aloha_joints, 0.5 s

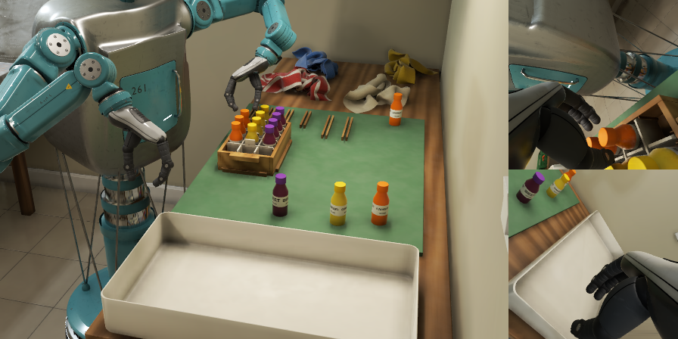R joints 43 60 -13 132 55 -95 17, 463 -327 1001, 9 -24 -97, 94 35 0, 42, tips 15 18 124, 21 75 126, 4 75 126. L joints 31 93 -35 138 127 -59 -115, 278 230 932, 30 -35 -89, 73 69 -3, 40, tips 15 -20 125, 21 -75 126, 4 -75 126. Torso joints 261. Base. Camera 1270 -1045 1560, -53 71 -46, 80 60 0
[0.536, 1.629, -0.610, 2.416, 2.222, -1.036, -2.014, 0.42, 0.015, -0.020, 0.125, 0.021, -0.075, 0.126, 0.004, -0.075, 0.126, 0.743, 1.044, -0.234, 2.301, 0.961, -1.665, 0.295, 0.44, 0.015, 0.018, 0.124, 0.021, 0.075, 0.126, 0.004, 0.075, 0.126, 0.261, 0.000, 0.000, 0.000]

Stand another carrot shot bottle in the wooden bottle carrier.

[0.594, 1.800, -0.677, 2.219, 2.449, -1.019, -2.182, 0.44, 0.015, -0.019, 0.124, 0.021, -0.076, 0.126, 0.004, -0.076, 0.126, 0.743, 1.044, -0.234, 2.300, 0.961, -1.665, 0.295, 0.44, 0.015, 0.018, 0.124, 0.021, 0.075, 0.126, 0.004, 0.076, 0.126, 0.261, 0.000, 0.000, 0.000]
